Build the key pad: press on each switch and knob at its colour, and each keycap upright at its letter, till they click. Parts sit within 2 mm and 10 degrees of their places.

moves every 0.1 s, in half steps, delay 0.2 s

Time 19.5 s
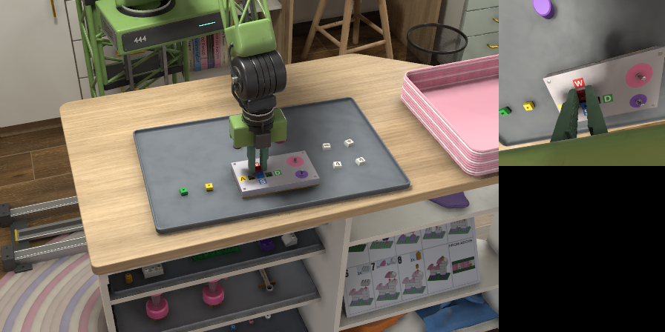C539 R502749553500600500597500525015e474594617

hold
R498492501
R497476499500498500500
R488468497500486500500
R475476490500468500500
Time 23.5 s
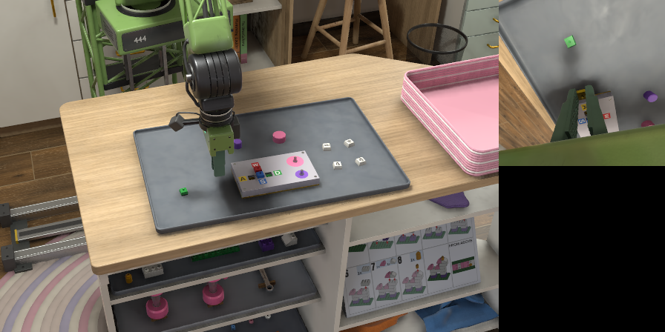C539 R486741544500600500478501597014e462590616

R554514510500496500500
R530518503
R513522500
R503516501
R500510500
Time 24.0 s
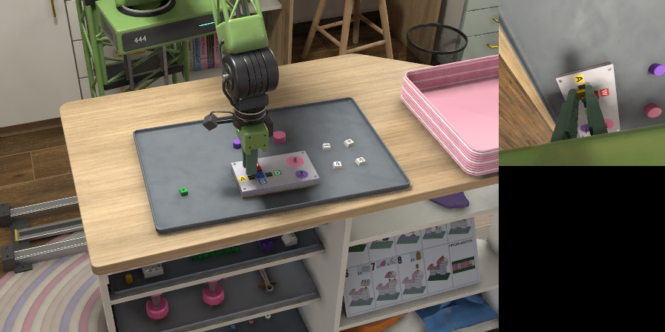C539 R498745546500600500475500597014e470594616

R500504500
R500502500
hold
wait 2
R500506500
R499512498
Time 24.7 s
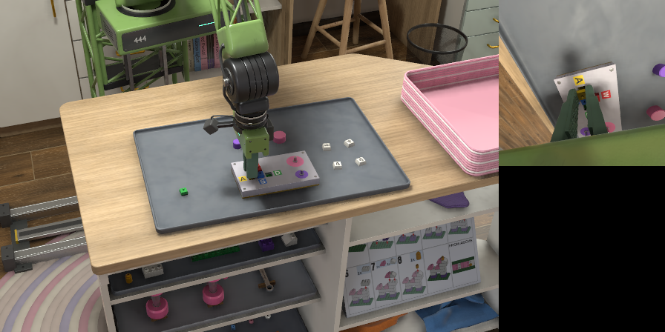C539 R499747546500600500475500597014e471594615

R499516498
R500516500
R500520500
R500524500
R500526500
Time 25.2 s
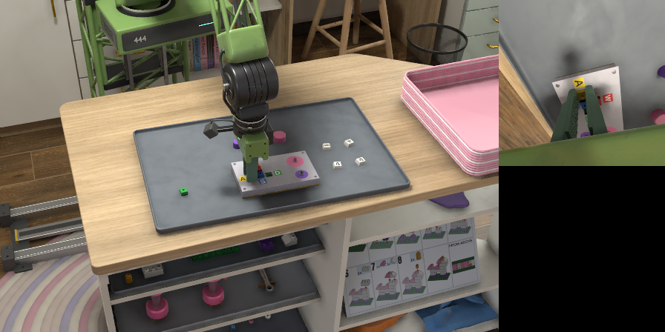C539 R499749546500600499475501597014e471596614

R500524500
R500514500
R500502500
R500500500
hold
hold
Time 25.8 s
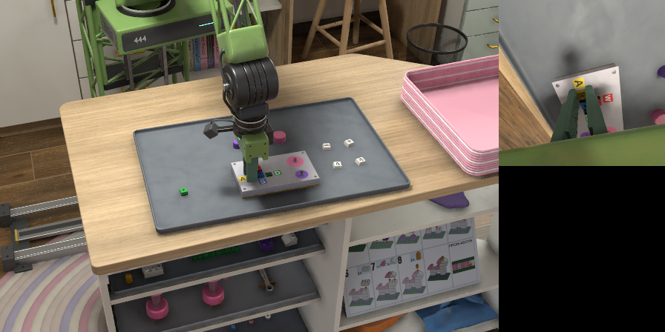C539 R499749546500600500475500597014e471596614

R500500500500500500510
R500500500500500500508
hold
hold
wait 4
R495490498
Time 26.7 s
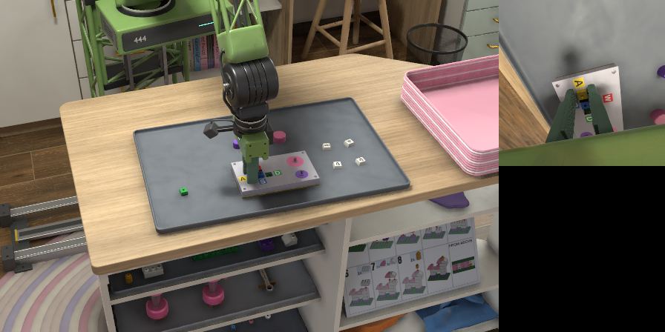C539 R499749546500600500475500597022e471596614

R486470498
R459464493500498500500
R425476487500494500500
R400492481502492499506
R393498480500492500500
R400506481500492500500
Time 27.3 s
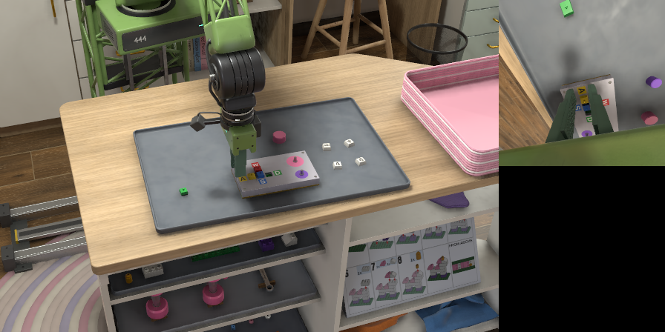C539 R487743544500600500472500596022e461591615

R415514485500490500500
R439522489500492500500
R469526495
R488522499
R497514499
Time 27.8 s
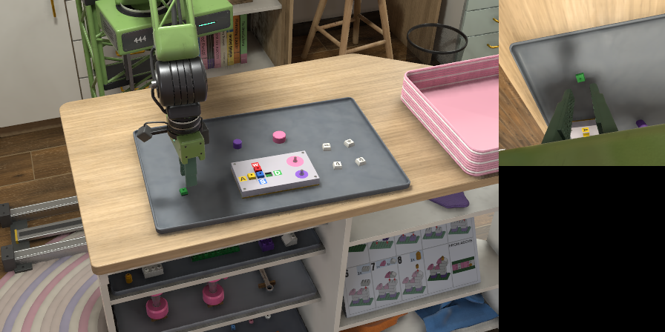C539 R465746540501600500465500594028e449593610

hold
hold
hold
R502512499
R501524497500498500495
